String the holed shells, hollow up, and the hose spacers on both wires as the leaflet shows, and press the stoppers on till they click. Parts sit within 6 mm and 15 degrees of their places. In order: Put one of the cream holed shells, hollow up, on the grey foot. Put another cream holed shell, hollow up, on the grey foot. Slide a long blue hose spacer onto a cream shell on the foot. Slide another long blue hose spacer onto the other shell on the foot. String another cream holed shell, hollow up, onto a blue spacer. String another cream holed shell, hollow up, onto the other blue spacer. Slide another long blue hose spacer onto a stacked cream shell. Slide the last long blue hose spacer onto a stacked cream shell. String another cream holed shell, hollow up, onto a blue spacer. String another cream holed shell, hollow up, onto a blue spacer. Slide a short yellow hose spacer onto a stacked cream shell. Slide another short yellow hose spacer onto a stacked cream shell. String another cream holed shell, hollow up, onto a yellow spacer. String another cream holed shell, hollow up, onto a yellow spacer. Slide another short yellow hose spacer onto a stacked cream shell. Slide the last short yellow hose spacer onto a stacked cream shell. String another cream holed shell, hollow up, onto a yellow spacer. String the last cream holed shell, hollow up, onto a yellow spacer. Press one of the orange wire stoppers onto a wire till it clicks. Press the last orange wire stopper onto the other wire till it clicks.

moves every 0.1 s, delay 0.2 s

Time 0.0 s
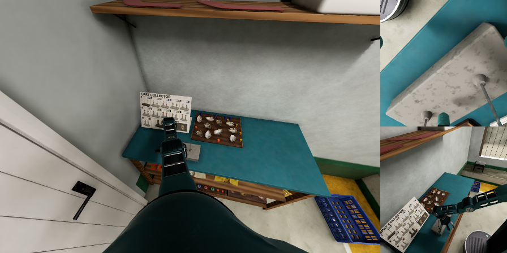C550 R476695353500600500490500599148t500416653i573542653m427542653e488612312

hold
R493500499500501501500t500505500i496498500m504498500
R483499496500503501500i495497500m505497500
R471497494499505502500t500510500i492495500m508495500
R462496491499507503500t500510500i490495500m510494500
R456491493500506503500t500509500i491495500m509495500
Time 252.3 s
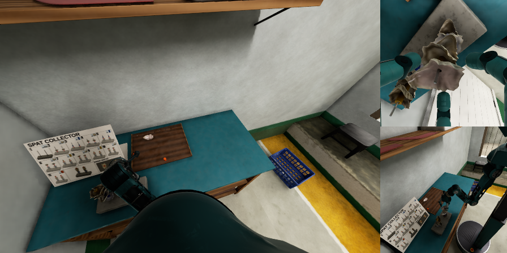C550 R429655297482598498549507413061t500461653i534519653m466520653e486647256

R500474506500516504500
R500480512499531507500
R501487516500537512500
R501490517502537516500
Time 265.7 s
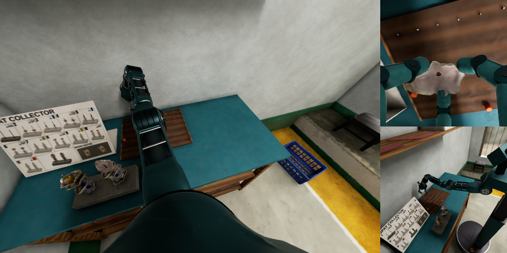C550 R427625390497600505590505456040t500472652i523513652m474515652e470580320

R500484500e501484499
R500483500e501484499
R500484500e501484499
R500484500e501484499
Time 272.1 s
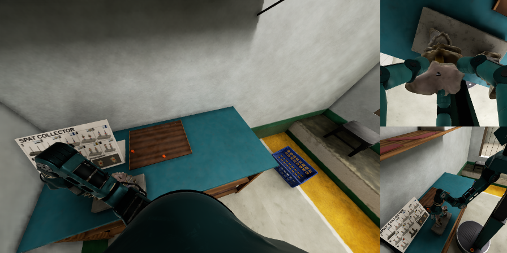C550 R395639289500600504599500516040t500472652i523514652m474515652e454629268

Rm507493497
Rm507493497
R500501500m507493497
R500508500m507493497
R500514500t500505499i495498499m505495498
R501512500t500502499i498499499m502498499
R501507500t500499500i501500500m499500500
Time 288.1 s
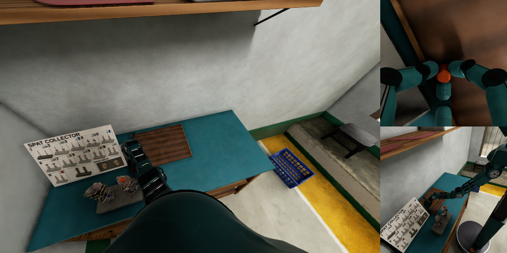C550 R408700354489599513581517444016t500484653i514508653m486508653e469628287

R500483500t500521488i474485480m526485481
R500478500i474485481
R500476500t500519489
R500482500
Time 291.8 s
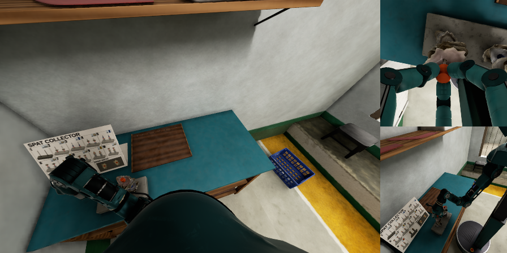C550 R395649287491599506600509498012t500486651i512507651m488507651e463636262

R500505500
R500502500
hold
hold
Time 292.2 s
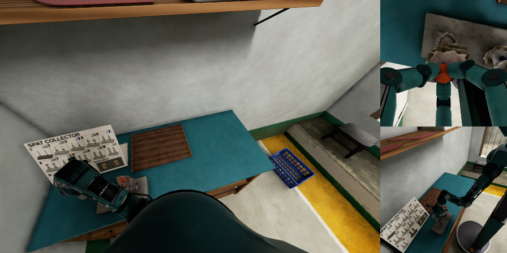C550 R395651287491599506600509498012t500486651i512507651m488507651e464637261

R500502500
R500505500
R500507500
R500507500
hold
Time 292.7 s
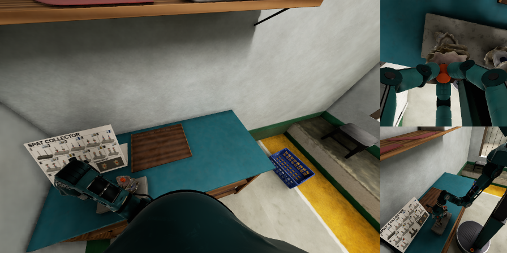C550 R395652287491599506600509498012t500486651i512507651m488507651e465638261

hold
R500501499
R500497499
R500497499m524487484
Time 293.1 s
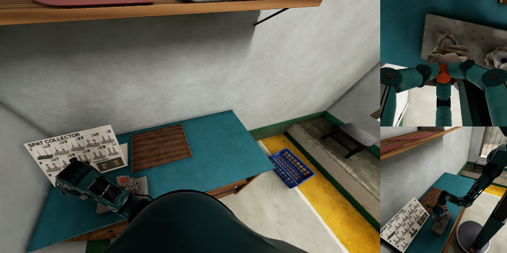C550 R395653287490599506600510498011t500486651i512507651m488507651e465638261

hold
R501497499500499501500
hold
hold
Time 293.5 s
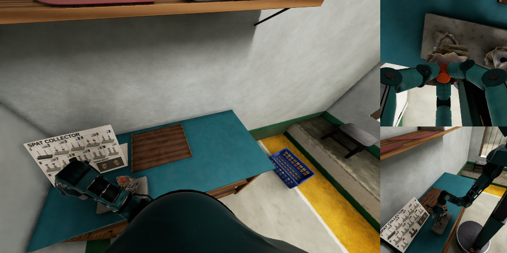C550 R395653286491599506600509498012t500486651i512507651m488507651e465638261

R500498499t500515492i480488487m519489488
R500499499t500505498i493496497m507496497
Rt500499500i501500500m499500500
Rt500499500
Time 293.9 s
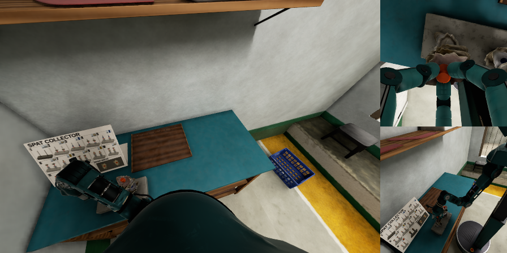C550 R395653287491599505600509499012t500485651i512507652m488507651e465638261

Rt500499499i501501499m499501499
Rt500498499m499501499
R501499500i500500499
R503489502500501500500t500493501i507504500m493504501
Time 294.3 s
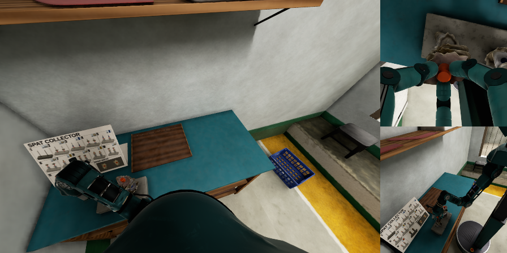C550 R395653287491599505600510499017t500483651i515509652m486508651e465638261

R505477505500502500500t500496501i506503500m496502501
R509469511500503500500t500491501i509505501m492505501
R513468516500505499500t500496501i503502501m496502501
R515471518500506499500t500492500i506503500m493504500
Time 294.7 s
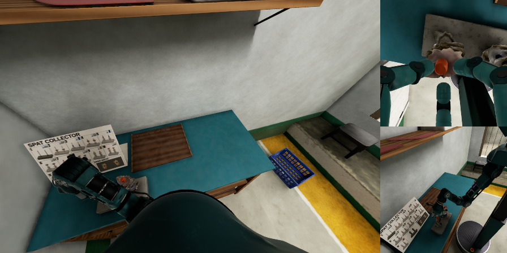C550 R397646288490599506599510497028t500477652i520512652m481511652e463637263

R516476519500506500500t500489500i509505500m490506500
R515484517500505500500t500485500i513508500m486508500
R513490514500505499500t500483500i515509500m484509500
R507495508t500483500i516509500m484509500
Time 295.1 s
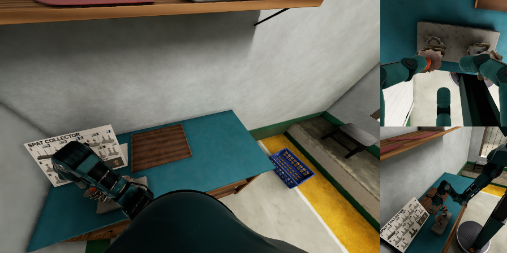C550 R403634296491599507599510489050t500465652i528516652m472516652e460632269

Rt500482500i516509500m484509500
Rt500487500i513508500m487507500
R500500500500500500500
hold
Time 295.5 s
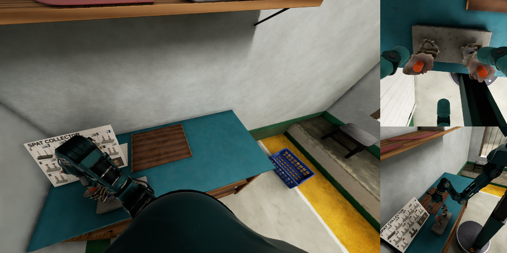C550 R406633299492599507598509485095t500443653i548527653m452527653e459631272

hold
hold
hold
hold
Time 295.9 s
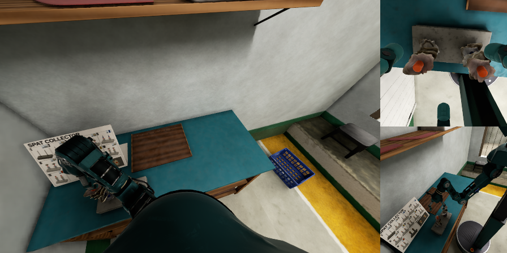C550 R406633299492599507598509485106t500439653i553531653m447530652e459631272

hold
hold
hold
hold
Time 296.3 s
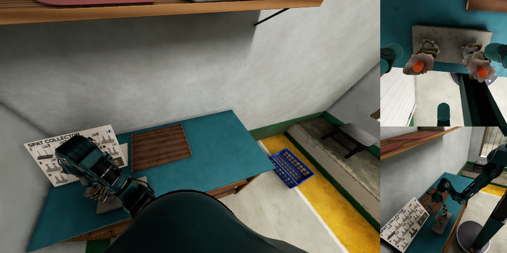C550 R406633299492599507598509485106t500439653i553531653m447530652e460631272

hold
hold
hold
hold
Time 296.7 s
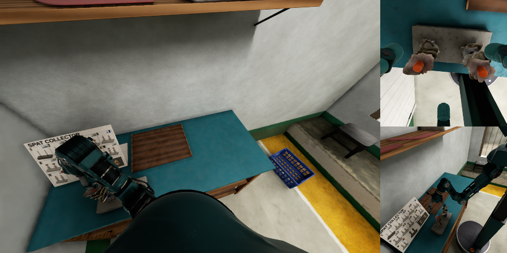C550 R406633299492599507598509485106t500439653i553531653m447530652e459631272

done
